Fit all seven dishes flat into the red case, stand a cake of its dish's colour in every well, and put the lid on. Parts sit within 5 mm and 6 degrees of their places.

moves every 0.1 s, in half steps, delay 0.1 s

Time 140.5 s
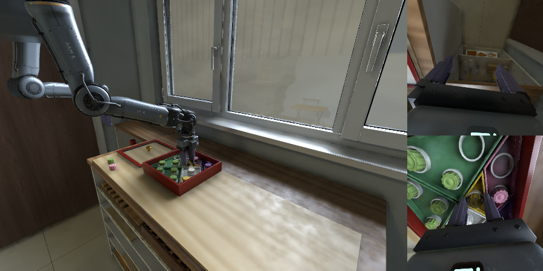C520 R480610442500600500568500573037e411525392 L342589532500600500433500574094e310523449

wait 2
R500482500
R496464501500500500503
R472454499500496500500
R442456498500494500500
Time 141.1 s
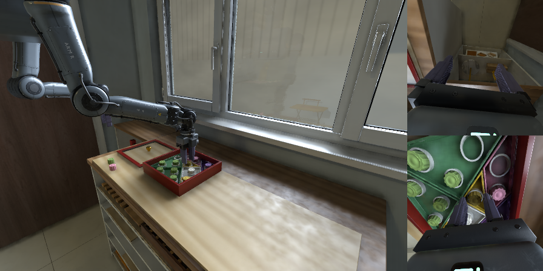C520 R480606442500600500568500573037e410526391 L342589532500600500433500574094e310523449

R415472496498490501500
R400488497499488503500
R396498496501488502500
R394500497500486500500
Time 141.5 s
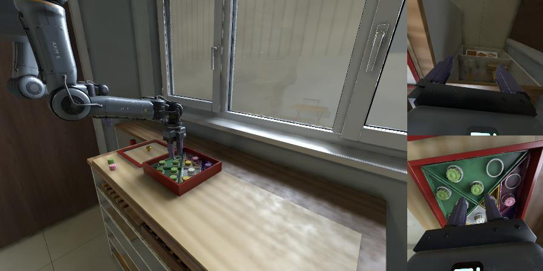C520 R463599441500600499563500578040e399527381 L342589532500600500433500574094e310523449

R394500497500486500500
R396502496501488502500
R398502498501488502500
R398500498500488500500
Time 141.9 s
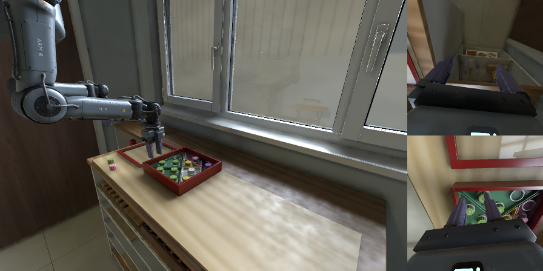C520 R440599440500600500554500584040e390525368 L342589532500600500433500574094e310523449

R396500496500486500500
R396500496500486500500
R396500498501488502500
R399502500501488502500
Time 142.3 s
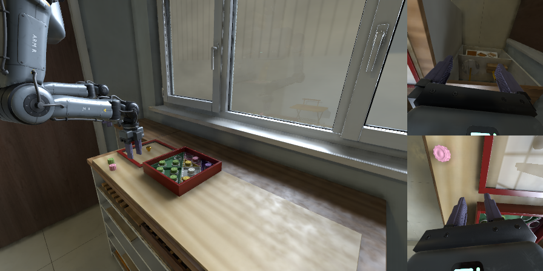C520 R416599439501600500546500589040e391522356 L342589532500600500433500574094e310523449

R403510498500488500500
R417520496500488500500e524500496
R444528497501490502500e503502503
R473530501
